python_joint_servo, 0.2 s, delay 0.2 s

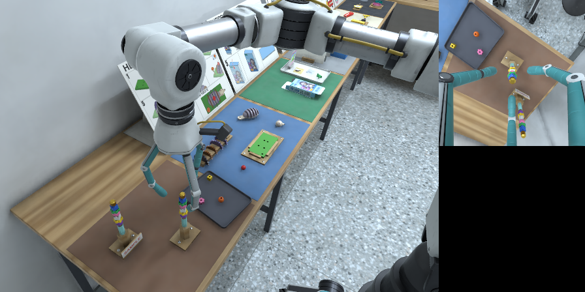R joints 97 10 -86 80 -89 95 166, 526 103 168, 0 0 -100, 11 99 0, 63, tips 0 -38 199, 33 19 199, -33 19 199. Torso joints 288. Camera 301 448 671, 29 -68 -67, -91 -42 4
arm.servo_j([1.698, 0.180, -1.502, 1.395, -1.552, 1.652, 2.899])
arm.gripper.move(0.063)
arm.move_thumb(0.000, -0.038, 0.199)
arm.move_index(0.033, 0.019, 0.199)
arm.move_middle(-0.033, 0.019, 0.199)
torso.move(0.288)

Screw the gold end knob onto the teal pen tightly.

arm.servo_j([1.744, 0.222, -1.485, 1.527, -1.608, 1.616, 2.910])
arm.move_index(0.034, 0.019, 0.200)
arm.move_middle(-0.033, 0.020, 0.199)
